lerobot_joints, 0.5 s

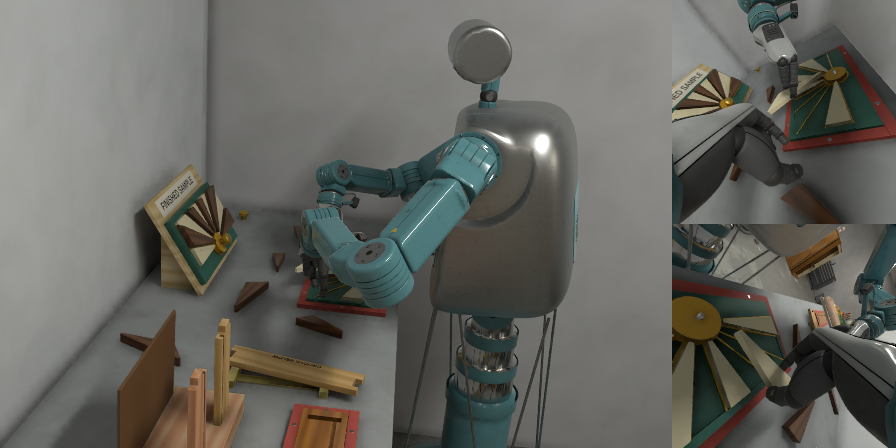R joints 53 18 -59 96 75 -74 -73, 422 30 830, 25 19 -95, -60 80 0, 18, tips 15 23 124, 15 67 125, 7 45 63. L joints 33 64 -47 128 64 -52 7, 375 182 835, -12 -11 -99, -67 74 0, 23, tips 15 -21 124, 16 -73 125, 6 -44 74. Torso joints 271. Base. Camera -125 1620 1529, 29 -90 -34, -94 -33 7
{"right_j1.pos": 53.2, "right_j2.pos": 18.0, "right_j3.pos": -58.5, "right_j4.pos": 96.2, "right_j5.pos": 75.4, "right_j6.pos": -74.3, "right_j7.pos": -73.5, "right_grip.pos": 18, "right_thumb_x.pos": 14.9, "right_thumb_y.pos": 23.3, "right_thumb_z.pos": 124.3, "right_index_x.pos": 15.1, "right_index_y.pos": 67.1, "right_index_z.pos": 125.2, "right_middle_x.pos": 6.6, "right_middle_y.pos": 44.8, "right_middle_z.pos": 62.7, "left_j1.pos": 33.0, "left_j2.pos": 63.7, "left_j3.pos": -46.6, "left_j4.pos": 128.2, "left_j5.pos": 64.4, "left_j6.pos": -52.3, "left_j7.pos": 7.2, "left_grip.pos": 24, "left_thumb_x.pos": 15.2, "left_thumb_y.pos": -20.7, "left_thumb_z.pos": 124.2, "left_index_x.pos": 15.6, "left_index_y.pos": -73.4, "left_index_z.pos": 125.2, "left_middle_x.pos": 5.8, "left_middle_y.pos": -43.7, "left_middle_z.pos": 74.1, "t1.pos": 271.4, "forward.pos": 0.0, "left.pos": 0.0, "turn_left.pos": 0.0}

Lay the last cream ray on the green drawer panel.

{"right_j1.pos": 56.3, "right_j2.pos": 10.5, "right_j3.pos": -62.7, "right_j4.pos": 85.1, "right_j5.pos": 82.6, "right_j6.pos": -80.8, "right_j7.pos": -92.7, "right_grip.pos": 3, "right_thumb_x.pos": 15.9, "right_thumb_y.pos": 34.4, "right_thumb_z.pos": 122.2, "right_index_x.pos": 16.0, "right_index_y.pos": 57.3, "right_index_z.pos": 123.2, "right_middle_x.pos": 6.6, "right_middle_y.pos": 44.9, "right_middle_z.pos": 62.7, "left_j1.pos": 37.3, "left_j2.pos": 65.1, "left_j3.pos": -48.3, "left_j4.pos": 123.0, "left_j5.pos": 83.0, "left_j6.pos": -55.8, "left_j7.pos": -25.1, "left_grip.pos": 24, "left_thumb_x.pos": 15.3, "left_thumb_y.pos": -20.0, "left_thumb_z.pos": 124.2, "left_index_x.pos": 15.5, "left_index_y.pos": -73.5, "left_index_z.pos": 125.1, "left_middle_x.pos": 5.8, "left_middle_y.pos": -43.7, "left_middle_z.pos": 74.2, "t1.pos": 271.4, "forward.pos": -0.1, "left.pos": -0.3, "turn_left.pos": 0.0}
